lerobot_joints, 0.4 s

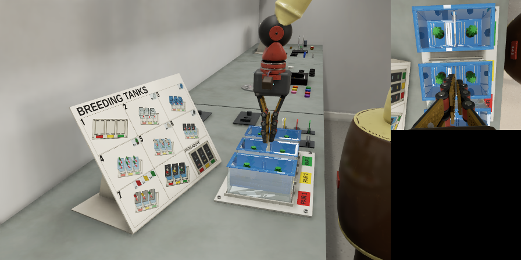R joints -9 -7 42 116 -1 30 100, 400 60 121, -1 -1 -100, -100 0 1, 2. Torso joints 277. Base. Camera 315 1013 479, 28 -90 -34, -95 -30 -1
{"j1.pos": -9.4, "j2.pos": -7.1, "j3.pos": 41.9, "j4.pos": 115.8, "j5.pos": -0.7, "j6.pos": 29.6, "j7.pos": 100.2, "grip.pos": 1, "t1.pos": 277.1, "forward.pos": 0.0, "left.pos": 0.0, "turn_left.pos": 0.0}

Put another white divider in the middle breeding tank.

{"j1.pos": -9.4, "j2.pos": -6.3, "j3.pos": 42.7, "j4.pos": 115.5, "j5.pos": -0.7, "j6.pos": 28.3, "j7.pos": 100.2, "grip.pos": 0, "t1.pos": 277.1, "forward.pos": 0.0, "left.pos": 0.1, "turn_left.pos": 0.0}
